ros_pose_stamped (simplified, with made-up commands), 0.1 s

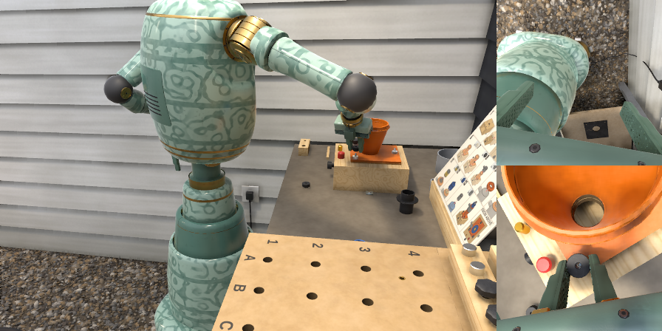R 434 -261 862, 38 21 -90, 46 -89 -1, 26. L 44 266 728, 6 -10 -99, 91 40 1, 110. Base. Camera -575 -1261 1395, 47 79 -39, 85 -52 -4
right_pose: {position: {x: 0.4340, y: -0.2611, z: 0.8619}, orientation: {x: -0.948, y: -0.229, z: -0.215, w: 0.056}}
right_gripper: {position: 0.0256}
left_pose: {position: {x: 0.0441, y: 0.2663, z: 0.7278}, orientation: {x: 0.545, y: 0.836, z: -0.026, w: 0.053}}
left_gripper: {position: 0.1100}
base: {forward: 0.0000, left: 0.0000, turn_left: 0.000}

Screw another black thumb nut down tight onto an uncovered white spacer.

right_pose: {position: {x: 0.4341, y: -0.2612, z: 0.8575}, orientation: {x: -0.948, y: -0.228, z: -0.216, w: 0.056}}
right_gripper: {position: 0.0158}
left_pose: {position: {x: 0.0441, y: 0.2664, z: 0.7278}, orientation: {x: 0.545, y: 0.836, z: -0.026, w: 0.053}}
